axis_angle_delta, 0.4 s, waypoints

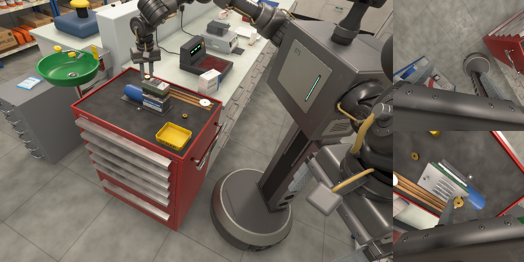R 648 -272 1050, 0 0 -100, 97 23 0, 24. L 420 478 1256, 0 0 -100, 0 -100 0, 110. Camera 664 564 1576, -22 -66 -72, -97 21 10

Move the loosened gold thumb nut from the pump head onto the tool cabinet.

right position: 0.0 -0.2 2.2; rotation: -0.02 0.02 -1.00 0.6; gripper: 0.0
left position: 0.0 0.0 0.0
